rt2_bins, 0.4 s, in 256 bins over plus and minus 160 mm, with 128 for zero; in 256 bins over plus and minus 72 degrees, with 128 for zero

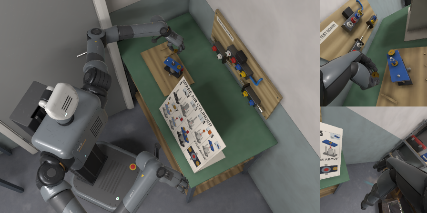R 505 3 295, 0 0 -100, 100 0 0, 96, tips 17 -13 122, 29 106 124, 6 107 125, -18 107 121. L 209 726 126, 0 2 -100, -99 -11 0, 17, tips 17 -29 123, 25 -62 125, 6 -63 125, -13 -42 57. Camera 621 -265 1745, -20 35 -91, 91 41 -4

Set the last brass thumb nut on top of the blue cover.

0 128 128 128 128 128 128 0 128 128 128 128 128 128 128 128 128 128 128 128 123 115 131 127 127 181 250 128 128 128 128 128 128 128 128 128 128 128 128
